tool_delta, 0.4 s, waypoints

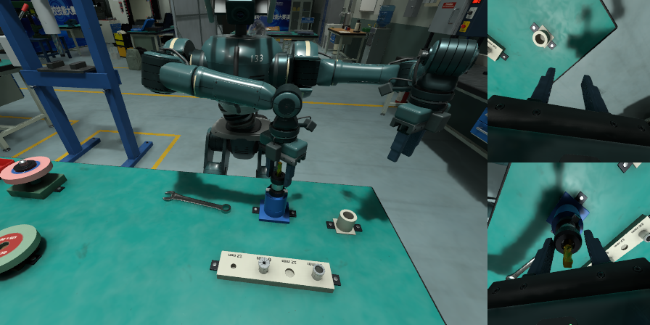R 97 373 461, 1 100 -1, 70 -1 -72, 49. L 378 281 441, 0 100 0, 89 0 45, 44. Base. Camera 515, 0 58 82, 100 -1 0

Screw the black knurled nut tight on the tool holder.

R500500500500500389500 L500500500 B500500500
